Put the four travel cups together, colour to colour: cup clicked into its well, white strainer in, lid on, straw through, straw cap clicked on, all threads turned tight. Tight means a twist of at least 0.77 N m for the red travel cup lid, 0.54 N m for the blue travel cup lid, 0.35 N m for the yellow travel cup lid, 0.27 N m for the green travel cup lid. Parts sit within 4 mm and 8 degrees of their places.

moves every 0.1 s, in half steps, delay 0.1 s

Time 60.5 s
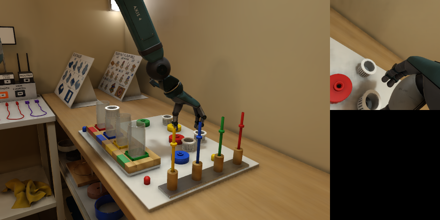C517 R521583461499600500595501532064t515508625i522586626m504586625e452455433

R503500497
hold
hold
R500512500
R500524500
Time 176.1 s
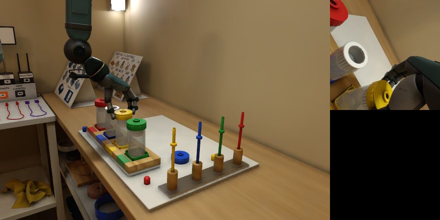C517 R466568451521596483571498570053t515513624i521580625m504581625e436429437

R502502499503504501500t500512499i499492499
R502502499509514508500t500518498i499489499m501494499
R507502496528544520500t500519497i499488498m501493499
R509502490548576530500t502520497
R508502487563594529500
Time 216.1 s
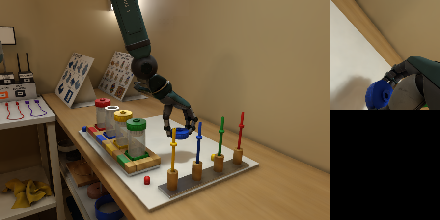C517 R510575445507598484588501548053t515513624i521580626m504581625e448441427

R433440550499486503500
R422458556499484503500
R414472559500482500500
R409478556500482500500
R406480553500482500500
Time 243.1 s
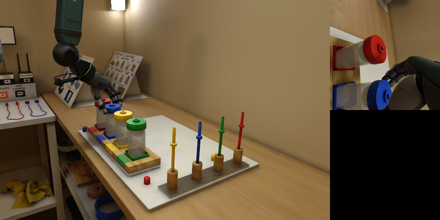C517 R452569470555583488522499598065t515507624i521586626m504586625e430436456

hold
R499500498499498496500
hold
hold
Rt500505500i500496500m500495500
hold
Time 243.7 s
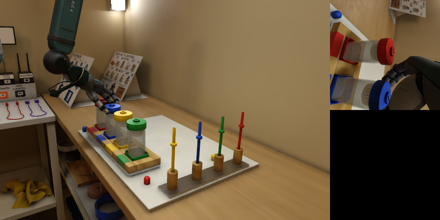C517 R452569470563577491515500599065t515507624i521586626m504586625e431439457

R502498499501502502500t500505500m500495500
Rt500505500i500496500m500495500
Rt500499500i500496500m500495500
R500500500501502502500t499500500i500500499m501500500
R501500502502504506500t500508500i500497500m500499500
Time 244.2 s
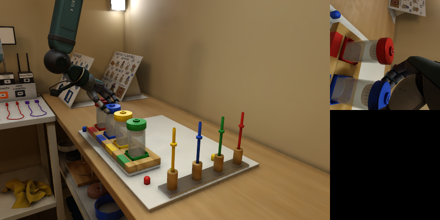C517 R452569470562578490515500599056t515510624i521581626m504580625e431439457

R503498501503510514500t501517498i500493499m500497499
R507498502510532537500t501520498i500489499m500494499
R511496501521556556500
R513496500529570560500t502519497i499488498m500491498
R513498500533576554500t503519497
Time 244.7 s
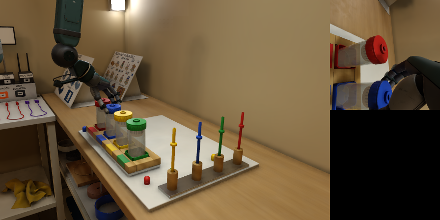C517 R452569470533593486543499590053t514513624i521581625m504581625e428430451

R511500496539580546500i499488499
R509500495541578539500t504520497m501492499
R505502496527552523500
R502502499511520509500
R498502501
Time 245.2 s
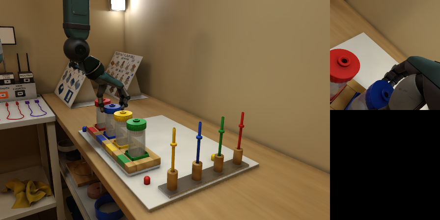C517 R453569470497600505586500552052t515513624i521579626m504580624e430429447

hold
Rt502515498i500492499m500495500
Rt501505500i500497500m500498500
Rt500499500i500501500m500501500
R499502503497496499500t500497500i500503500m500503500
R499502503494490496500t500495500i500505500m500505500
R495500504480462484500t500495500i500507500m500506501
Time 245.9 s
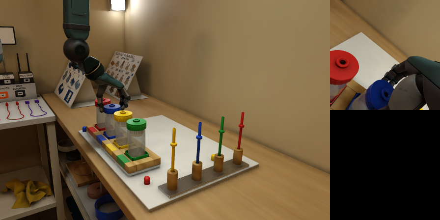C517 R453569470497600504585500553057t515510624i521582626m504582624e430429448

R491500505464432470500t500497500i500504500m500504501
R489500506460418457500t500499500
R487502504463418447500
R487504498470424436500
R487506498475434432500
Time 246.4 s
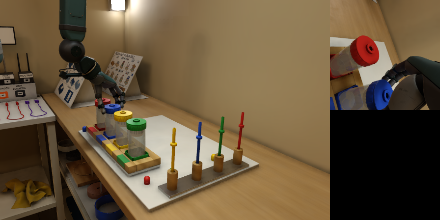C517 R452569470537592485538499592066t515506624i521587626m504587625e429433454

R491504497487460454500
hold
R500500500499498496500
hold
R500500500
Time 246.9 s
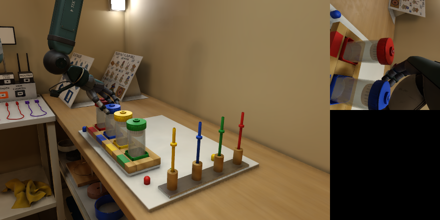C517 R452569470563577491514500599066t515506624i521587626m504587625e431440457

Rt500505500i500497500m500495500
hold
R500500500501502502500t500505500i500496500m500495500
Rt500504500i500496500m500495500
Rt500499500i500496500m500499500
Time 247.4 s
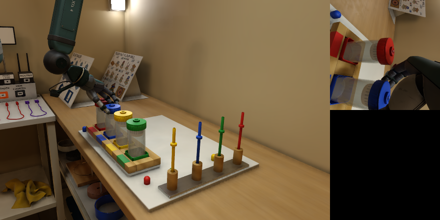C517 R452569470562578491515500599056t515511624i521582626m504582626e431439457

R500500500501500502500i500496500
R500500500501502502500i500495500m500501500
R500500500501502504500t500509499i500496499m500497499
R502500499501506508500t502526496i499487497m500491498
R506498500507522527500t503540490i499477495m500486497
R509496501513542546500t504542489i499474494m501486497
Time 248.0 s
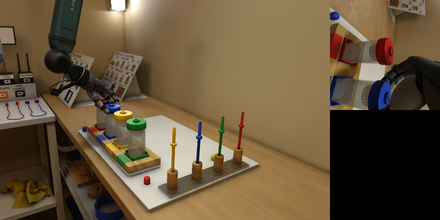C517 R452570470558581489519500598053t515512624i521580625m504580625e430436456

R511496501520556552500t505542487i499472493m501484496
R509496501522556547500
R504498501516538528500i499472493
hold
hold
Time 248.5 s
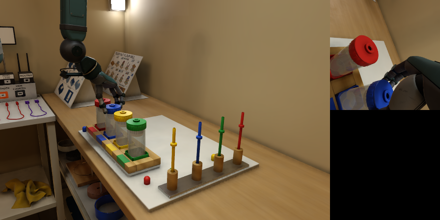C517 R453569470521597487555500583051t513513624i522579625m504579624e428429450

R497500503501500502500
Rt508542487m500485498
hold
R499500503501504504500
R501500502511520513500
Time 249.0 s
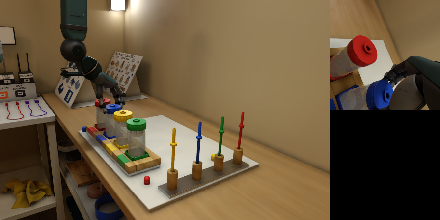C517 R453569470520597486556500583051t513513624i522579625m503579624e428429450

R503500501520540523500
R504500499525550525500
R504500499525548523500
R503500501518532515500t511542487
R501500502
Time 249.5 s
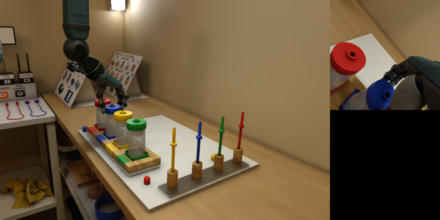C517 R453569470500600499580500560050t508514624i523578625m504579624e429429448

Rt516542487
hold
R500500500503506501500t518543487
R501500497511518507500
R503500495519532513500
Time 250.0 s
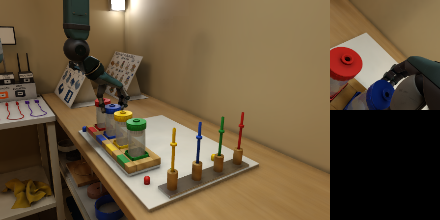C517 R453569470498600503583500555050t508514624i523578625m504579625e430429448

R503500495525540513500t519543487
R502500493527540512500t521543486
R502502493520528508500
R503502495t526543486i496473492
hold
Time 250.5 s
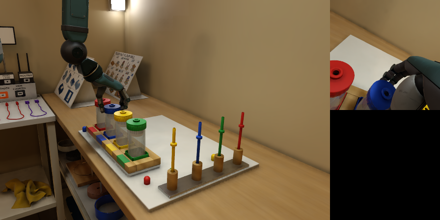C517 R453569471493598519594500535050t509514624i524577626m504581625e431430448

R503500495503506501500
hold
R504500492505508503500t521543485m499483496
R503500491516524505500
R504502488526536508500
